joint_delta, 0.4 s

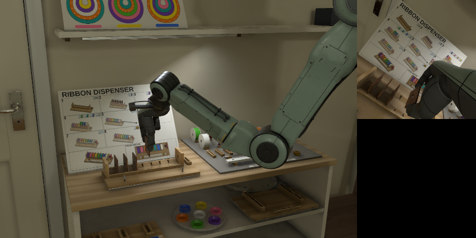R joints -25 20 100 -29 -87 37, 663 179 116, 9 -4 -100, 94 -33 10, 29, tips 20 23 149, 19 87 150, 8 54 76, -13 52 68. Torso joints 672. Base. Camera -320 851 542, 74 -61 -28, -64 -77 0

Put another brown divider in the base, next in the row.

R489491448494554536485t501514498i502486498m500500500r500500500 B500500500
